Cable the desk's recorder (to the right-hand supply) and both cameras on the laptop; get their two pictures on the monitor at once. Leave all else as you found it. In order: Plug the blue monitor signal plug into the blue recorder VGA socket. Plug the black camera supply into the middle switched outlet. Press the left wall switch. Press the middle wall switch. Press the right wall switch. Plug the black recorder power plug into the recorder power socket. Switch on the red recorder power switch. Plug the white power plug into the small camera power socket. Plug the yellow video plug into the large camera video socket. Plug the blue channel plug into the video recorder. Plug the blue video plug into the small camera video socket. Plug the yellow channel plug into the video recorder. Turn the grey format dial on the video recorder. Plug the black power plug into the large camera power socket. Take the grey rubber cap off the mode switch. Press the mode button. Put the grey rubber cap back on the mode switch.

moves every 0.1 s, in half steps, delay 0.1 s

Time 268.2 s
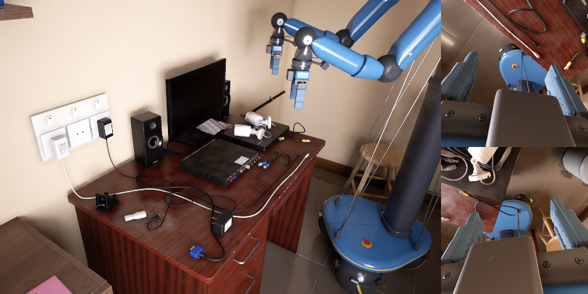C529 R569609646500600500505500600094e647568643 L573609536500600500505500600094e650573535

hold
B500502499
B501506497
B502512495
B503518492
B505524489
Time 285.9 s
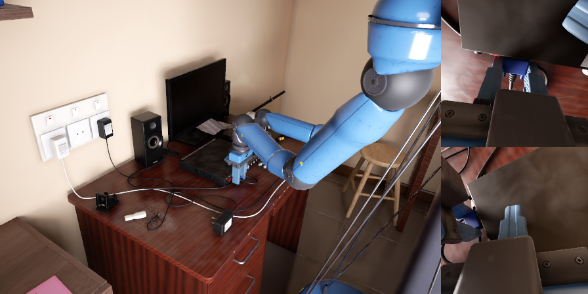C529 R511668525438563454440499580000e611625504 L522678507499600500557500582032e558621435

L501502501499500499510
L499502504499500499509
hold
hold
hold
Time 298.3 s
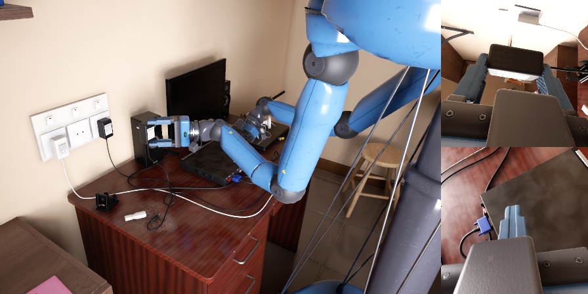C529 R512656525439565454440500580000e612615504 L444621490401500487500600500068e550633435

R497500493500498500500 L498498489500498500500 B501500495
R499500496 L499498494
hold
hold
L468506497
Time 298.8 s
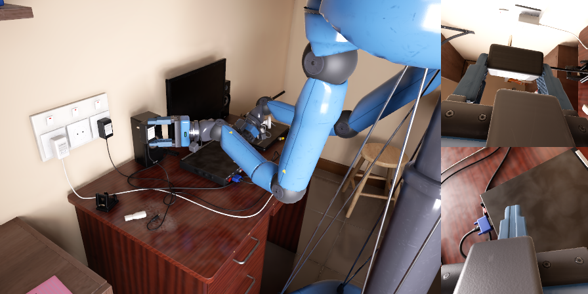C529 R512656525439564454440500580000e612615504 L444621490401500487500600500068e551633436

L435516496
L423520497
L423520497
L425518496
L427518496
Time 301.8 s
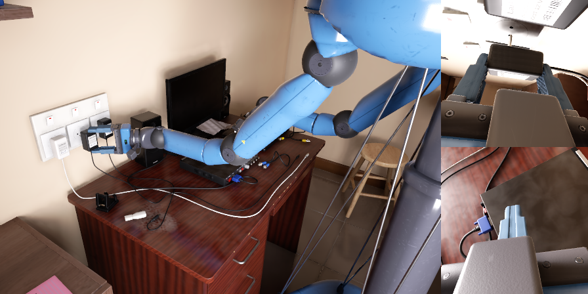C529 R512656525439564454440500580000e612615504 L392632495401500486500600500068e515616457

L498498502
hold
hold
L500498502
L498498502
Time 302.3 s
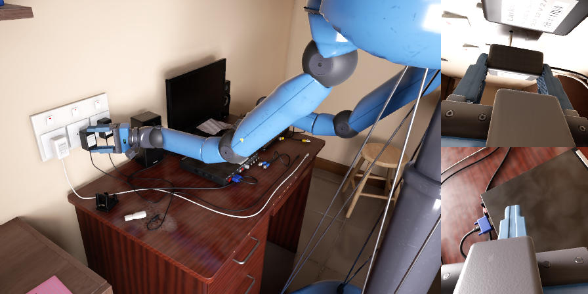C529 R512656525439564454440500580000e612615504 L392632496401501486501600500068e513615458

L495498503
L495500503
L493500505
L490498506
L490498508
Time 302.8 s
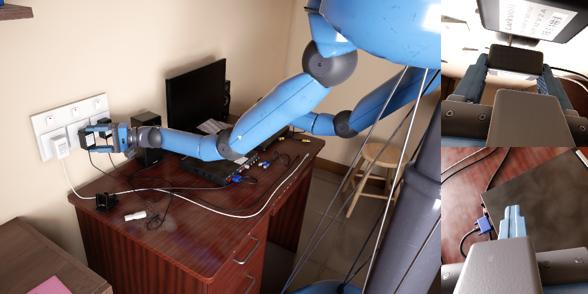C529 R512656525439564454440500580000e612615504 L390632497401500486500600500068e512613459

L490500506
L492500507
hold
hold
hold
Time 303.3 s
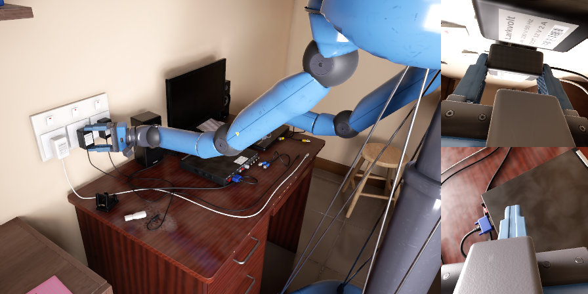C529 R512656525439564454440500580000e612615504 L389632498401500486500600500068e509610461

L488500508
L481500512
L478500516
L473500519
hold
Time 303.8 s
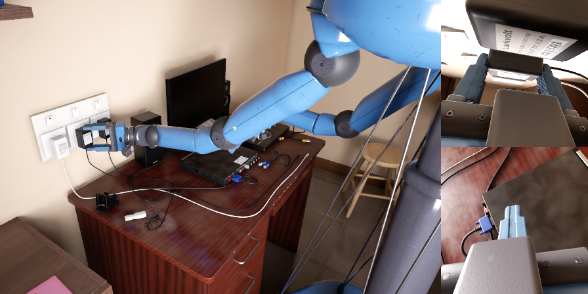C529 R512656524439564454440500580000e612615504 L387632499401500485500600500068e506607463

L481500512
hold
hold
L488500508
L495500503
L500500500
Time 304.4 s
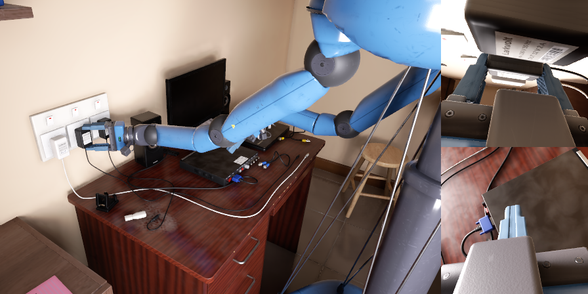C529 R512656524439564454440500580000e612615504 L387632499401500485500600500068e505605464

L507500497
L507500497
hold
hold
L504500501500502500514
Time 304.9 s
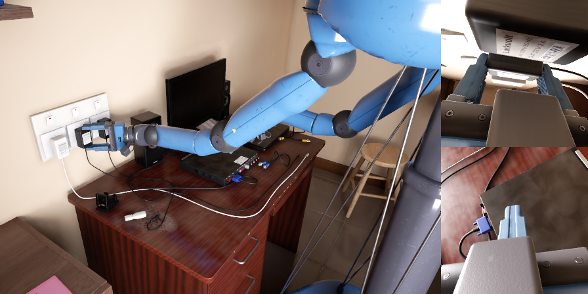C529 R511656525439565454440500580000e612615504 L387631499401500486500600500068e507608462

L502500502
L502500502
hold
hold
hold
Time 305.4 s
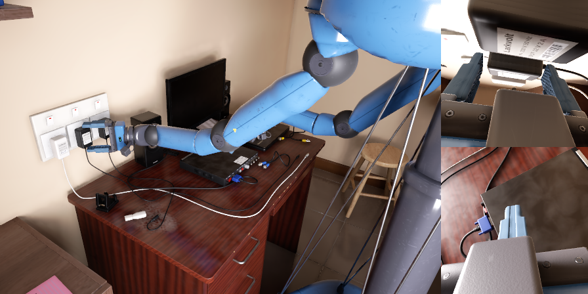C529 R512656525439564454440500580000e612615504 L387631499401500487500600500082e507608463

hold
hold
L520500492
L538500484
L544498477
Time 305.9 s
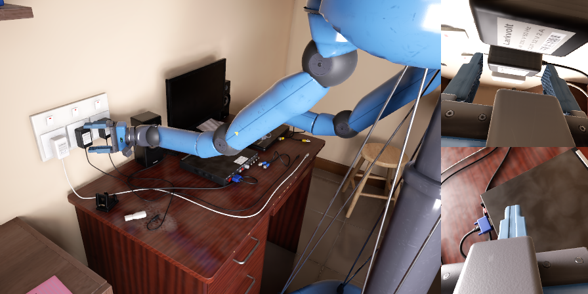C529 R512656525439564454440500580000e612615504 L390632498401501487501600500082e509610461

L538492476500500502460
L517484471500506502460
L494476464500514500460
L479470456500518500460
L471464455500520500460
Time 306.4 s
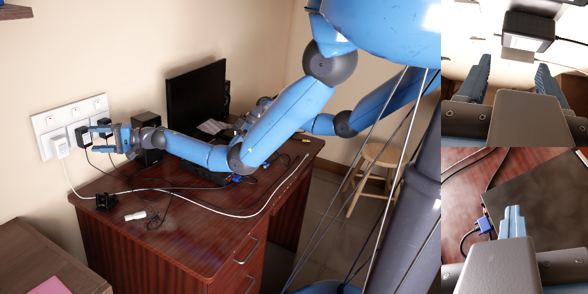C529 R512656525439564454440500580000e612615504 L394628490400501494501600500055e519621452

L467460454500520500460
L469462454500520502460
L472466459500518502460
L475470464500516500500
L474470470500514500500
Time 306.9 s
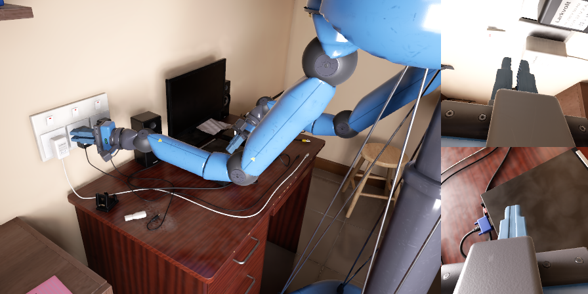C529 R512656525439564454440500580000e612615504 L386618478401500512500600500004e519623442

L472470477500514500500
L469472485500512500500
L460472503500508500500
L452472522
L454478531
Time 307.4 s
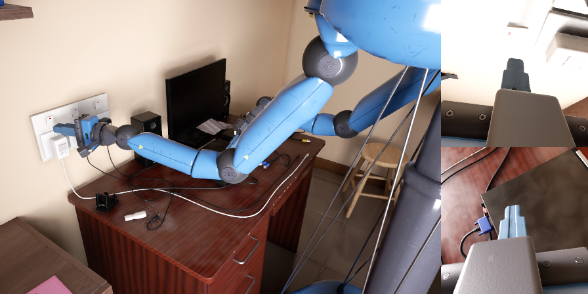C529 R512656525439564454440500580000e612615504 L376610475402500522500600500000e511619439

L461486530
L468492524
L476496517
L486500509
L491500504
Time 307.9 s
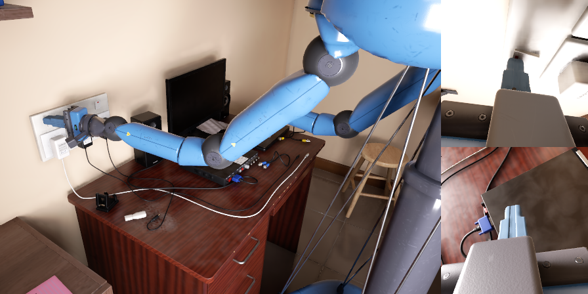C529 R512656524439564454440500580000e612615504 L368607480402500522500600500000e501611444

L507500497
L524500493
L540500513
L548496541
L549494558
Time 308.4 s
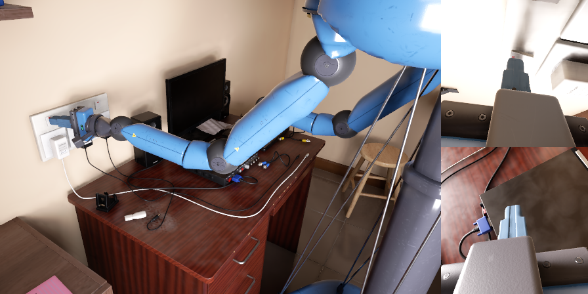C529 R511656525439565454440500580000e612615504 L373608483402501522501600500000e505614443

L543498563
L531502556
L514502546
L497500532
L483498521
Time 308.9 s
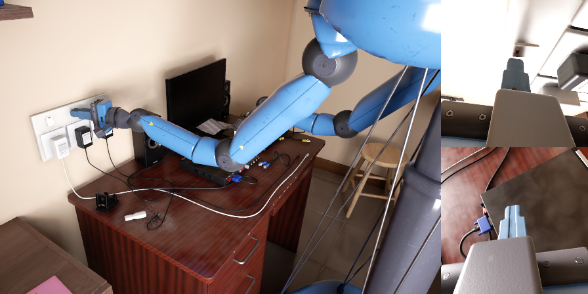C529 R512656525439564454440500580000e612615504 L381608498402500522500600500000e510616449

L485498511
L495500505
L509500496
L528500492
L540500513
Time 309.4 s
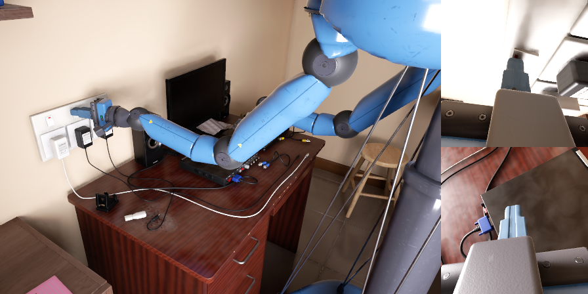C529 R512656525439565454440500580000e612615504 L382608499402501522501600500000e509615450

L546496541
L547496557
L543500563
L530500558
L514500546
